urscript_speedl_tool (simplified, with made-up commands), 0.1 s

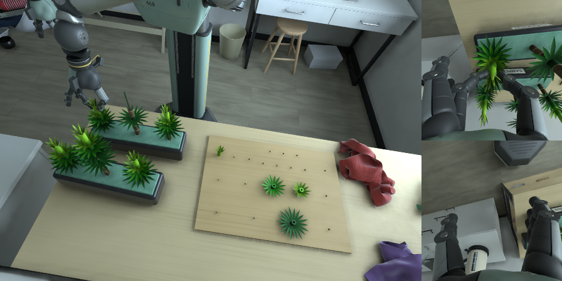R -514 553 772, 0 100 0, 95 0 -32, 126, tips 0 -75 145, 23 74 147, 0 74 147, -23 74 147. L -333 605 511, -4 99 -14, 95 0 -31, 13, tips 0 18 144, 23 -81 144, 0 -13 147, -23 -81 144. Base. Camera 805, 7 84 55, 100 -8 0

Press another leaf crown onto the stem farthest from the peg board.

right: speedl(in_tool([0.000, 0.000, 0.000, 0.00, 0.00, 0.00]), a=5)
right: rq_move(0)
right: set_thumb([0.000, 0.000, 0.000])
right: set_index([0.000, 0.000, 0.000])
right: set_middle([0.000, 0.000, 0.000])
right: set_ring([0.000, 0.000, 0.000])
left: speedl(in_tool([0.025, -0.001, -0.013, 0.00, 0.00, 0.00]), a=5)
left: rq_move(223)
left: set_thumb([0.000, 0.023, 0.001])
left: set_index([0.000, 0.000, 0.000])
left: set_middle([0.000, -0.020, 0.002])
left: set_ring([0.000, 0.000, 0.000])
set_base([0.000, 0.000, 0.00])
